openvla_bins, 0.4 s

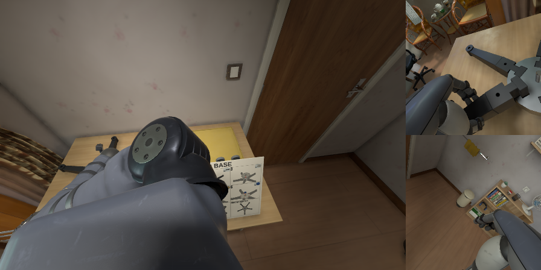R 490 340 12, 0 67 74, 95 -23 21, 96, tips 15 -12 123, 21 106 124, 4 106 125, -13 107 122, -28 104 102. L -453 249 725, 0 57 82, 72 -57 40, 26, tips 16 -27 124, 24 -68 125, 6 -68 124, -11 -43 56, -22 -42 51. Base. Head 72 48. Camera 786, 0 -67 -74

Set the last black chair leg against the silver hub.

128 128 128 128 128 128 255 128 128 128 128 128 128 128 128 128 128 128 128 128 128 128 129 131 132 128 128 128 30 128 128 128 128 128 128 128 128 128 128 128 128 128 128 128 128 128 128 128 128
